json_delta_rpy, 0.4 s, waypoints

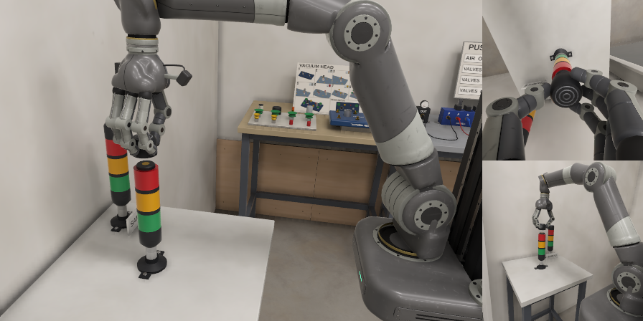R 638 66 317, 1 4 -100, 25 97 4, 45, tips 0 -30 175, 30 21 177, 0 39 178, -30 22 177. Base. Camera 338 769 591, 13 -91 -39, -99 -16 4

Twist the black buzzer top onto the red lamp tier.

{"arm": {"position": {"x": 0.1, "y": -0.4, "z": -6.1}, "rotation": {"roll": 0.1, "pitch": -0.3, "yaw": -0.1}, "grip": 0.20, "thumb": {"thumb_x": 0.0, "thumb_y": 22.7, "thumb_z": -8.4}, "index": {"index_x": 0.0, "index_y": -7.4, "index_z": -2.6}, "middle": {"middle_x": 0.0, "middle_y": -21.0, "middle_z": -5.0}, "ring": {"ring_x": 0.0, "ring_y": -9.7, "ring_z": -3.0}}}
